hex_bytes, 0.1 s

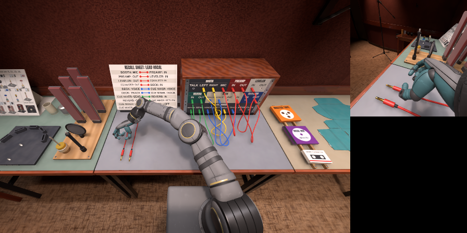R -272 619 380, -6 79 -61, -100 -3 6, 13, tips 14 21 91, 14 58 91, 5 36 63. Base. Head 0 49. Camera 710, 0 75 66, 100 0 0

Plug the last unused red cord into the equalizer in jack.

7B37C286E8298117C7D58800800800800800800800800800800800800800800
